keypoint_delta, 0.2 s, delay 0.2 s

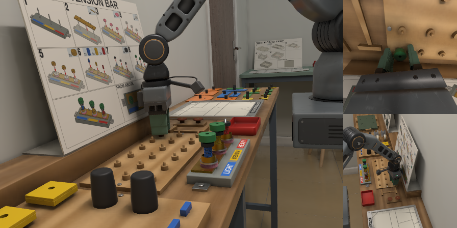R -40 180 756, 1 100 0, -11 0 -99, 37. Camera 202, -1 19 98, 100 8 0

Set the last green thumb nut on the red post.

R501499500497501493499501507
